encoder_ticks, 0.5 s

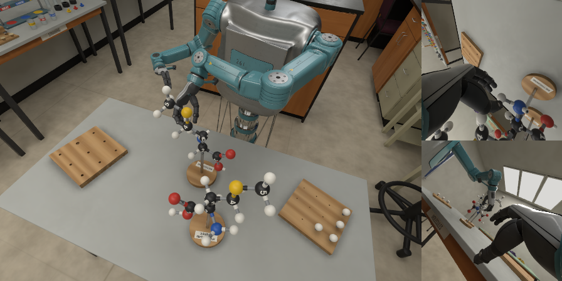R joints -29 28 35 100 130 -78 -95, 289 -345 85, 46 64 -62, 39 48 79, 88, tips 15 -5 125, 24 98 126, 7 98 125. L joints 91 -3 -93 94 42 -96 6, 485 -41 201, 55 64 -53, -44 77 47, 33, tips 15 -23 124, 24 -71 125, 6 -71 125. Torso joints 353. Base. Camera 918 338 779, -54 -35 -77, -59 81 5
1722,2371,2441,3183,3532,1165,971,88,15,-5,125,24,98,126,7,98,125,3089,2008,985,3118,2524,954,2119,33,15,-23,124,24,-71,125,6,-71,125,353,0,0,2048

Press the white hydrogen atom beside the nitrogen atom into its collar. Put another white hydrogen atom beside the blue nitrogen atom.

1838,2426,2267,3270,3395,1216,1010,88,15,-4,125,24,98,126,7,98,125,3132,1971,1170,3085,2727,944,2086,33,15,-23,124,24,-71,125,6,-71,125,353,0,0,2048
